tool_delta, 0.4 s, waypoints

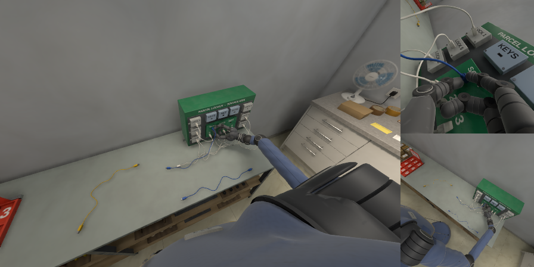R 118 759 753, -93 -10 35, 27 -83 48, 0, tips 0 -19 173, 15 6 173, -15 -25 119. Base. Head -24 47. Camera 926, 0 73 68, 100 0 0

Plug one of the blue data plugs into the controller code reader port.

R499500501500500500510t500483498i500516507m500500500 B500500500
